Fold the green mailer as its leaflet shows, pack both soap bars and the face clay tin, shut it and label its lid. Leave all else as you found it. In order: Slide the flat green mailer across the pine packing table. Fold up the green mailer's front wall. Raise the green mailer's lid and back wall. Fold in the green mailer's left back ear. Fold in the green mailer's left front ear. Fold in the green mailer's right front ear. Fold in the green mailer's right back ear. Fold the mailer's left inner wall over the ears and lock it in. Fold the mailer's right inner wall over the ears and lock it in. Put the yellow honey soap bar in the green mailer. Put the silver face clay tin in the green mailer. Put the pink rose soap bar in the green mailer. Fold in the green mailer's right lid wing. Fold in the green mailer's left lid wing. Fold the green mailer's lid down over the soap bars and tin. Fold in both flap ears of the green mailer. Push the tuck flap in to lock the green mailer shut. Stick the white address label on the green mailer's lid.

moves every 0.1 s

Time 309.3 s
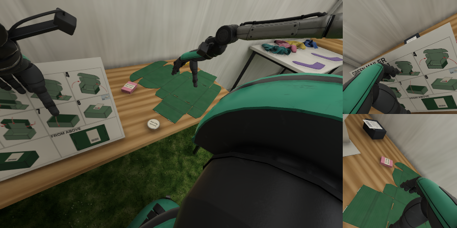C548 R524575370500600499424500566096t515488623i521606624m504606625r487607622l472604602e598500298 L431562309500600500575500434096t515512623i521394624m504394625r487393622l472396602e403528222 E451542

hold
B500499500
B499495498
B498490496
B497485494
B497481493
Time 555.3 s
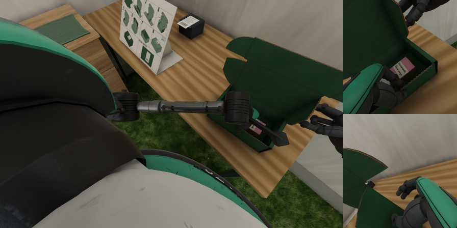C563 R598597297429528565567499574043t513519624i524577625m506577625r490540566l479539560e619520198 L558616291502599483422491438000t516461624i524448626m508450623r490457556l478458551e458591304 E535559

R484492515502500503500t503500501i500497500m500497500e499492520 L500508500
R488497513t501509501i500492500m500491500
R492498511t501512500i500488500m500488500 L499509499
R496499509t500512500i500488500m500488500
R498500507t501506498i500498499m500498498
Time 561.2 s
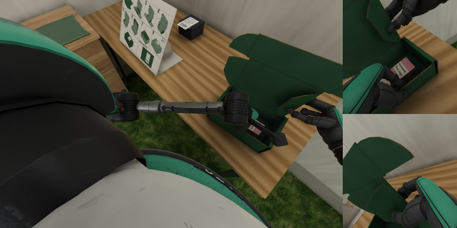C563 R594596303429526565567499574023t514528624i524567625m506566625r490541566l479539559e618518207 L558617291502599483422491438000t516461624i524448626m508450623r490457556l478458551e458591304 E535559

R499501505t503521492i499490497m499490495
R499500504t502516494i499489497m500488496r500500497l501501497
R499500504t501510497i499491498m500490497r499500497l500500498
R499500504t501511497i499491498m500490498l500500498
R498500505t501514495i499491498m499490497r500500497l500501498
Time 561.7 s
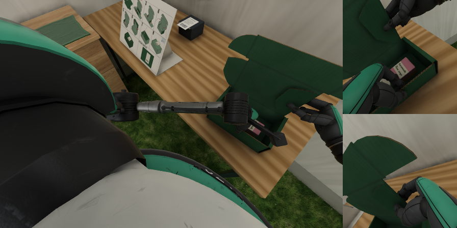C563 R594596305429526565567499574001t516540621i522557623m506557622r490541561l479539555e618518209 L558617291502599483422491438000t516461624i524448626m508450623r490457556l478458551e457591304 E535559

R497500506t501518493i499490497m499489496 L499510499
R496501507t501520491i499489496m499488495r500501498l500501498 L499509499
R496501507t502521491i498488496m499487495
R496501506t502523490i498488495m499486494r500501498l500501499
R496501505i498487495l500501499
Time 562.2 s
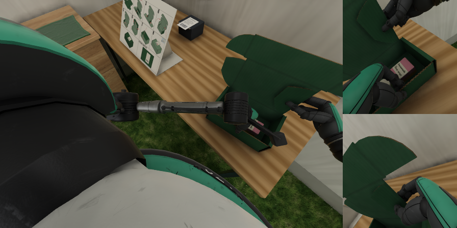C563 R593596307429526565568499574000t515540621i523556624m505556624r490541558l478541552e618519210 L558617291502599483422491438000t516461624i524448626m508450623r490457556l478458551e457591304 E535559

Rt501521491i498489495m500487494r500501498
Rt501515494i498492497m501491496
R497501502t500505498i499497499m501497499r500500501
R498501500t500499500i500501500m500501500l500500501
R499501498t500499500i500501500
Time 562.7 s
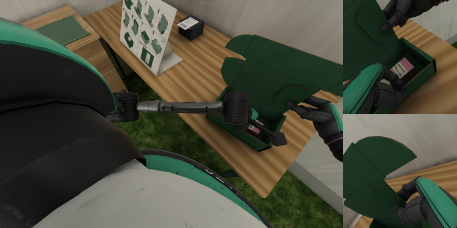C563 R593596307429526565567499574003t515539622i523557624m505557624r490542557l478542552e618519210 L558617291502599483422491438000t516461624i524448626m508450623r490457556l478458551e457591304 E535559

R500501496t500498500i500502500m499501500
R501501495t500498500i500502500m500502500
R502501495t500494501i500506500m500506500r500499501l500499501
R503501495t500486501i500513500m501513499r500499504
R503500495t500491502i500507501m501507500r500499504l501498503
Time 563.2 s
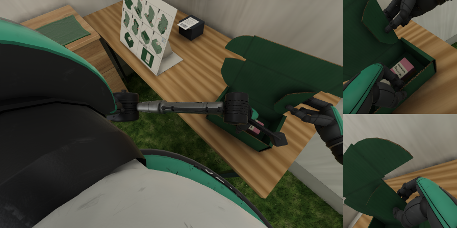C563 R594596304429526565567499574020t515531623i523565624m505566624r490541559l478541553e618519208 L558617291502599483422491438000t516461624i524448626m508450623r490457556l478458551e458591304 E535559

R504500495t500487502i500507501m501507501r500499504l501499503
R505500495t500484501i500508501m501507501r500500504
R507500494t500484500i500507500r500500502l500500502
R508500493t500493500r500500502
R509501493t500503500r500500502l500500502
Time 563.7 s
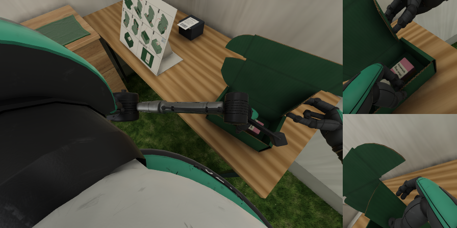C563 R596596301429526565567499574051t515510624i523577625m506576625r490540564l478540557e618518205 L558617291502599483422491438000t516461624i524448626m508450623r490457556l478458551e458591304 E535559

R510501490499500500500t500506500
R516500481497500497500t500505500l500500502
R523499470495500494500e497485476
R526498464493500492500e494478475
R525499465493500493500l501499501e493478479
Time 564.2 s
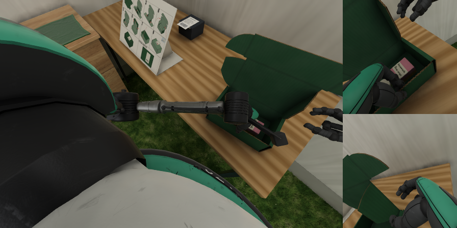C563 R605596289431536563567499574045t515516624i523577625m506577625r490540566l478540559e617512196 L558616291502599483422491438000t516461624i524448626m508450623r490457556l478458551e458591304 E535559

R516499479495500496500
hold
R501501500
hold
R501500500 L501501500500500500500t503470486i496516493m498510494
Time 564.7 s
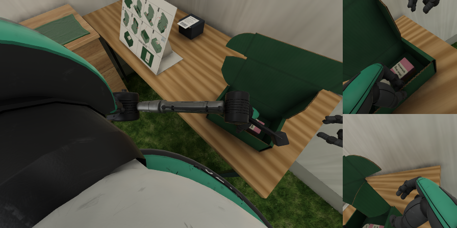C563 R609595283433541562567500574045t515517624i523577625m506577625r490540566l479539560e616508193 L558616291502599483422491438000t516461624i524448626m508450623r490457556l478458551e458591304 E535559

L500504499500500501500t501489496i499506498m499503498
L499508498499501501500t500501500i500499500m499500500
L499508498t500501500m500498500
L499507498t500501500i499498500m500497500
L499503499500501501500t500502500i499498500m500497500
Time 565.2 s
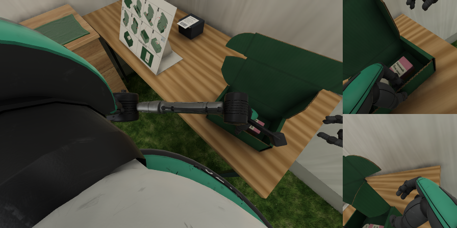C563 R609595283433541562567500574045t515517624i523577625m506577625r490540566l479539560e615508192 L557618290501598482422490438002t517463625i524445627m508448623r490457556l478458551e457591303 E535559

Lt499505500i499493500m500494501r500501501l500501501
L500500500t499510500i501486499m500488501r500501502l500500503
Li500487499m499488501r500502506l500501504
Li500494499m499492501r500501504l501503504
Lr500501507l501502504
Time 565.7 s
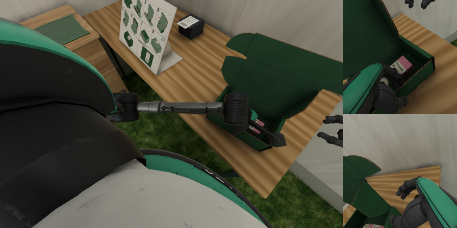C563 R609595283433541562567500574045t515517624i523577625m506577625r490540566l479539560e615508192 L557618290500598482422489439025t515473625i523431626m507434624r490459561l478460555e457591303 E535559

Li500502500l501501503
Lr500501503
L500499500r500500502l500500502
hold
L500498500
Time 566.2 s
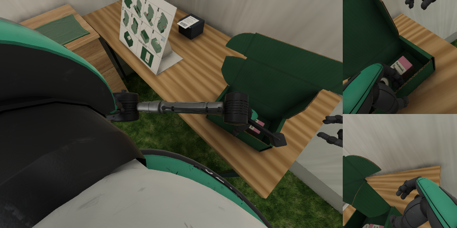C563 R609595283433541562567500574045t515517624i523577625m506577625r490540566l479539560e615508192 L557618290500598482422489439025t515474625i523433626m507434625r490460566l478461559e457591303 E535559

L500498500l501500500
L499496500
L499494500
L498487502
L496479504500499499500t500502500i500497500m499497501
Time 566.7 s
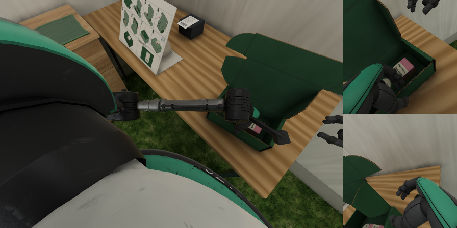C563 R609595283433541562567500574045t515517624i523577625m506577625r490540566l479539560e615508192 L557613291501598482422489439025t515474625i523433626m507433625r490459566l479461559e458590304 E535559

L489477511498498497500t500508500i500492500m499491501
L482479519496496494500t500509500i500491500m500490500
L473486527493495490500
L468491532492494487500
L466494536491493486500
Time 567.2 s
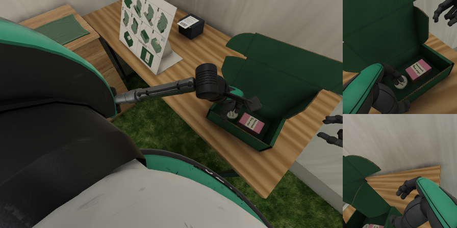C563 R609595283433541562567500574045t515517624i523577625m506577625r490540566l479539560e615508192 L545605303518595473426495433044t515483625i523424626m507423625r490459566l479461559e441587306 E535559

L468494537491493486500e439476498
L475496539490494487500
L484497541490495487500
L493498544489496486500
L499498546489497486500
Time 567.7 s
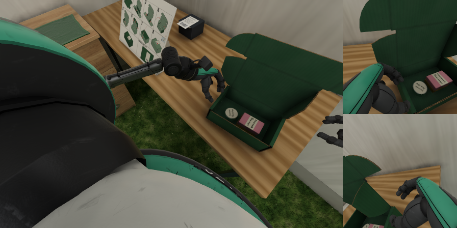C563 R609595283433541562567500574045t515517624i523577625m506577625r490540566l479539560e615508193 L537603324543580459431499427044t515483625i523424626m507423625r490459566l479461559e418576306 E535559

L501498548488497486500
L502498548488497486500
L502499547488497486500
L502499544489498487500
L502499538490498489500
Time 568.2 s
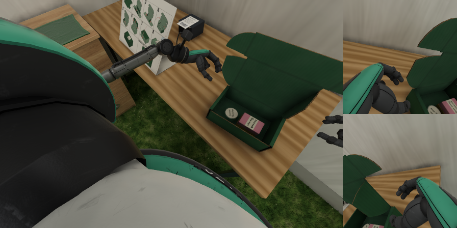C563 R609595283433541562567500574045t515517624i523577625m506577625r490540566l479539560e615508192 L539601348562558446434500425044t515483625i523424626m507423625r490459566l479461559e422577308 E535559

L502499529492498491500
L501499516
L500500504499500498500
hold
hold
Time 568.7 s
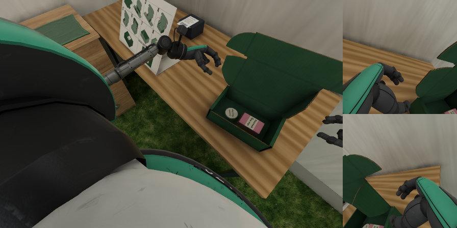C563 R609595283433541562567500574045t515517624i523577625m506577625r490540566l479539560e615508193 L540601354566550444435500424044t515483625i523424626m507423625r490459566l479461559e427580308 E535559

hold
R500501499500500499500
R499503498498500499500e500503494 L500500500
R498505495496501498500e499503488
R497507493494501497500e498503482
R495510491492501496500e498507480
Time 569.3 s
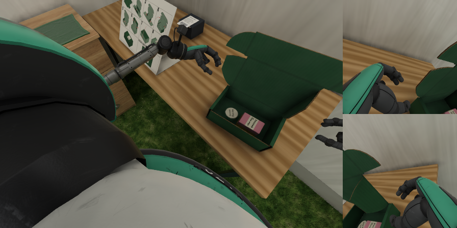C563 R608597281434546560568502573045t515517624i523577625m506577625r490540566l479539560e615509188 L540601353566551444435500424044t515483625i523424626m507423625r490459566l479461559e427580308 E535559

R493512490490500495500e497509475
R489513489489499495500e496513472
R486514490488499494500e495518471
R483513492488498493500e493523469
R480511494488497493500
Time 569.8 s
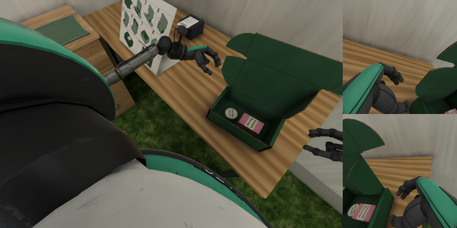C563 R602605276439563548567509573045t515517624i523577625m506577625r490540566l479539560e613517173 L540601354566551444435500424044t515483625i523424626m507423625r490459566l479461559e427580308 E535559

R477509496488496492500
R476504499489494491500
R475501501489493490500e493535486
R476497503490494489500e492539490
R478493505492494488500e492540493
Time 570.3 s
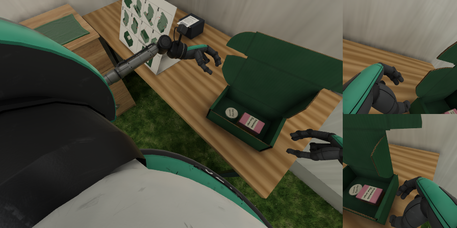C563 R590607275447580528562513578045t515517624i523577625m506577625r490540566l479539560e608535163 L540601354566551444435500424044t515483625i523424626m507423625r490459566l479461559e427580308 E535559

R481491505493494488500e494536500
R483488506494495489500e495534505
R486486506495496490500e496531508
R488485505496496491500e496527509
R491486503497497492500e497521509
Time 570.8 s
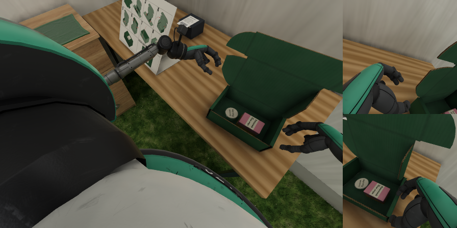C563 R583602277462591516557510582045t515517624i523577625m506577625r490540566l479539560e606552166 L540601353566551444435500424044t515483625i523424626m507423625r490459566l479461559e427580308 E535559

R493488502498498493500e497517508
R495492501498499495500e499512507
R498495501499499497500e499506504
Re500503501
R500500500
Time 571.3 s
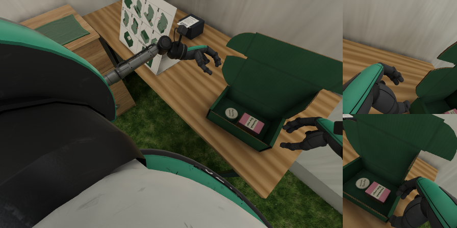C563 R581598278470594513555507583045t515517624i523577625m506577625r490540566l479539560e605558169 L540601354566551444435500424044t515483625i523424626m507423625r490459566l479461559e427580308 E535559

hold
hold
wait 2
R499499499
hold
hold
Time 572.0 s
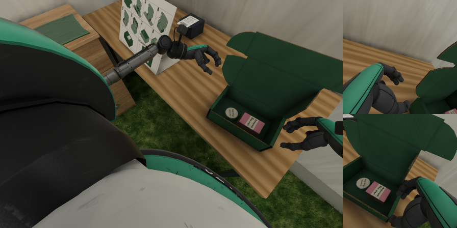C563 R580598277469594512555507583045t515517624i523577625m506577625r490540566l479539560e605557169 L540601353566551444435500424044t515483625i523424626m507423625r490459566l479461559e427580308 E535559

hold
R489503506499499499500t500505500i500495500m500495500
R478505513498498498500
R467507520497497496500t500505500i500495500m500495500
R460509523495497495500t500504500i500495500m500495500
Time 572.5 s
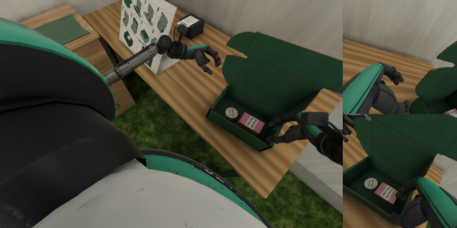C563 R571600283473596508553508584035t515522625i523571625m506571625r490540566l479539560e602569178 L540601353566551444435500424044t515483625i523424626m507423625r490459566l479461559e427580309 E535559

R456509524495497495500t500504500
R457508524496497495500t500504499m500498499l500500499
R463507520496497496500t501513497i500494499m500494498r500500498l500500498
R471506515497497497500t500502500i500499500m500499500r499500500l500500499
R484503508t500506499i500496499m500496499r500500498l500501499
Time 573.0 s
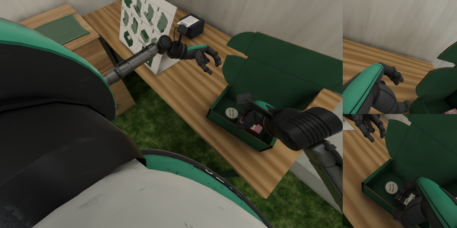C564 R552604293479598500549510586021t516530623i523566625m506566624r490540565l479539559e593585202 L540601353566551444435500424044t515483625i523424626m507423625r490459566l479461559e427580308 E535559

R495501503500500499500t499495501i500502500m500503501r500500501l500500501
hold
Ri500503501m500503501
R500501500t500501501i500499501m500498501
R501510499t500504500i500496500m500495500
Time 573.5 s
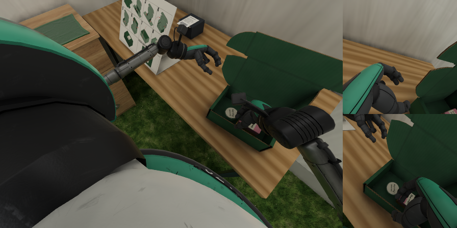C563 R552605294480598500550510586024t515528624i523567626m506566626r490540566l479539560e592585204 L540601353566551444435500424044t515483625i523424626m507423625r490459566l479461559e427580308 E535559

R501519498500499500500t500505500i500494500m500495500
R500525500t500505500i500494500m500494500
R499525501i500495500m500495500e498500493
R499516502t500504500i500494500m500495500
R499506501t500504500i500494500m500494500
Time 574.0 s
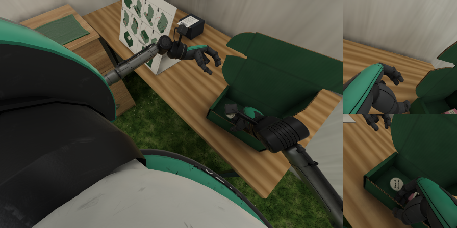C563 R552616294480598500549510587008t515534624i524558626m506558626r490540566l479539560e591586200 L540601354566551444435500424044t515483625i523424626m507423625r490459566l479461559e427580308 E535559

Rt500504500i500494500m500495500
Rt500504500i500494500m500494500
Rt500504500i500499499m500495500
Rt500501500i500498499m500499500
Rt501514494i498490496m499494496r500500499l500500499
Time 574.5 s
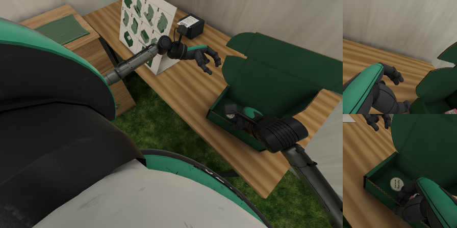C563 R552616294480598500549510587001t515538625i524555626m506552626r490540566l479539560e591586200 L540601354566551444435500424044t515483625i523424626m507423625r490459566l479461559e427580308 E535559

Rt503528487i496483493m499488492r500500497l501500497
Rt505536480i494478490m498483489
Rr500500497l501501497
R500499500t504536480r500500497l501500497
Rr500500497l500500498
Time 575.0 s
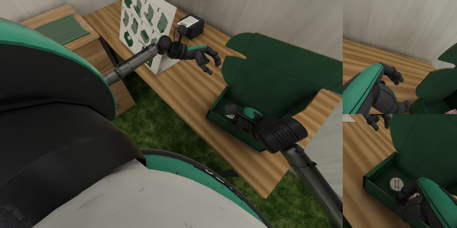C563 R552616294480598500549510587000t516539624i524552626m507550624r490540561l480539555e591586200 L540601354566551444435500424044t515483625i523424626m507423625r490459566l479461559e427580308 E535559

Rr500500497l500500498
hold
R500501500r500501497l500501498
R500504500
R500506500
R500508500m498485491r499501499l500501499
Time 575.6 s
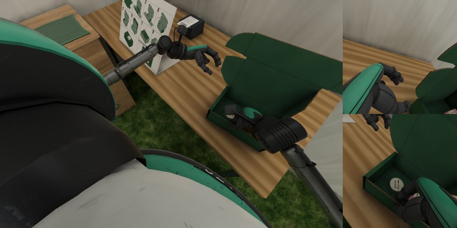C563 R552616294480598501549509587000t516539624i524552626m507550624r491541558l479540552e591586200 L540601354566551444435500424044t515483625i523424626m507423625r490459566l479461559e427580309 E535559

hold
R500508499
Rm499486492r500501499l500501499
hold
hold
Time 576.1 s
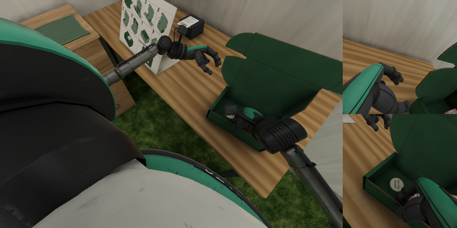C563 R552616294480598501549509587000t515539624i524552626m506550624r490542556l478542551e591586200 L540601354566551444435500424044t515483625i523424626m507423625r490459566l479461559e427580309 E535559

L514502511499500499500
R500509499 L527503518498500498500
L534503511
Rm498485490r500501499 L531502499499500499500
L519501486499500498500
